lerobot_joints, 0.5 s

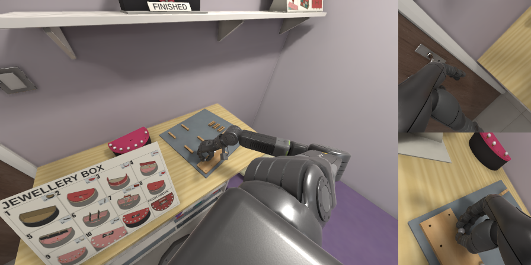R joints -40 59 23 119 70 -47 -19, 304 -391 35, 0 0 -100, 88 47 0, 7, tips 15 35 124, 24 55 126, 7 57 125, -10 41 62, -21 39 56. L joints 86 40 -57 44 82 -74 -27, 657 377 281, -1 0 -100, -89 45 1, 96, tips 15 13 123, 23 -104 125, 6 -106 126, -10 -40 66, -21 -39 59. Torso joints 314. Base. Head -47 43. Camera 60 -61 629, 48 -54 -70, -73 -68 2
{"right_j1.pos": -39.7, "right_j2.pos": 58.9, "right_j3.pos": 22.6, "right_j4.pos": 118.6, "right_j5.pos": 70.4, "right_j6.pos": -46.9, "right_j7.pos": -19.3, "right_grip.pos": 7, "right_thumb_x.pos": 15.2, "right_thumb_y.pos": 34.9, "right_thumb_z.pos": 124.3, "right_index_x.pos": 23.5, "right_index_y.pos": 55.5, "right_index_z.pos": 125.7, "right_middle_x.pos": 6.6, "right_middle_y.pos": 57.4, "right_middle_z.pos": 125.3, "right_ring_x.pos": -9.8, "right_ring_y.pos": 40.8, "right_ring_z.pos": 61.5, "right_little_x.pos": -21.4, "right_little_y.pos": 39.4, "right_little_z.pos": 55.8, "left_j1.pos": 85.8, "left_j2.pos": 39.6, "left_j3.pos": -57.3, "left_j4.pos": 44.5, "left_j5.pos": 81.8, "left_j6.pos": -74.0, "left_j7.pos": -26.9, "left_grip.pos": 100, "left_thumb_x.pos": 14.7, "left_thumb_y.pos": 12.6, "left_thumb_z.pos": 122.8, "left_index_x.pos": 23.3, "left_index_y.pos": -103.9, "left_index_z.pos": 124.9, "left_middle_x.pos": 6.2, "left_middle_y.pos": -106.2, "left_middle_z.pos": 125.6, "left_ring_x.pos": -9.8, "left_ring_y.pos": -39.9, "left_ring_z.pos": 65.7, "left_little_x.pos": -21.3, "left_little_y.pos": -39.3, "left_little_z.pos": 59.5, "t1.pos": 314.5, "forward.pos": 0.0, "left.pos": 0.0, "turn_left.pos": 0.0, "pan.pos": -47.3, "tilt.pos": 43.3}

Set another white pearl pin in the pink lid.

{"right_j1.pos": -39.2, "right_j2.pos": 60.6, "right_j3.pos": 24.5, "right_j4.pos": 120.2, "right_j5.pos": 71.2, "right_j6.pos": -49.2, "right_j7.pos": -17.1, "right_grip.pos": 0, "right_thumb_x.pos": 15.3, "right_thumb_y.pos": 40.4, "right_thumb_z.pos": 122.7, "right_index_x.pos": 23.3, "right_index_y.pos": 53.6, "right_index_z.pos": 124.8, "right_middle_x.pos": 6.4, "right_middle_y.pos": 55.0, "right_middle_z.pos": 124.4, "right_ring_x.pos": -9.8, "right_ring_y.pos": 41.8, "right_ring_z.pos": 60.5, "right_little_x.pos": -21.4, "right_little_y.pos": 40.4, "right_little_z.pos": 54.8, "left_j1.pos": 85.8, "left_j2.pos": 39.6, "left_j3.pos": -57.3, "left_j4.pos": 44.4, "left_j5.pos": 81.8, "left_j6.pos": -74.0, "left_j7.pos": -26.9, "left_grip.pos": 100, "left_thumb_x.pos": 14.8, "left_thumb_y.pos": 12.6, "left_thumb_z.pos": 122.7, "left_index_x.pos": 23.3, "left_index_y.pos": -105.4, "left_index_z.pos": 125.0, "left_middle_x.pos": 6.1, "left_middle_y.pos": -106.4, "left_middle_z.pos": 125.6, "left_ring_x.pos": -9.9, "left_ring_y.pos": -39.9, "left_ring_z.pos": 65.7, "left_little_x.pos": -21.1, "left_little_y.pos": -39.3, "left_little_z.pos": 59.4, "t1.pos": 314.5, "forward.pos": -0.2, "left.pos": -0.1, "turn_left.pos": 0.0, "pan.pos": -47.3, "tilt.pos": 43.3}
